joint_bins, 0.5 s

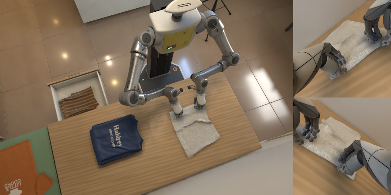R joints 67 48 -112 123 9 -65 120, 512 -98 823, -2 9 -100, 100 9 -2, 15, tips 16 35 134, 25 64 135, 6 67 135, -11 65 131. L joints 31 34 -69 120 6 -82 79, 511 54 823, -2 -9 -100, -100 8 2, 13, tips 16 -35 134, 25 -64 135, 7 -65 135, -11 -65 132. Torso joints 773. Base. Camera 859 -488 2459, -31 11 -94, 33 94 0

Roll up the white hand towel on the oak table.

153 128 130 118 211 166 97 0 129 133 128 128 122 128 128 123 128 128 121 128 147 127 145 118 202 116 117 0 129 124 128 128 134 128 128 134 128 128 136 128 128 128 128 128
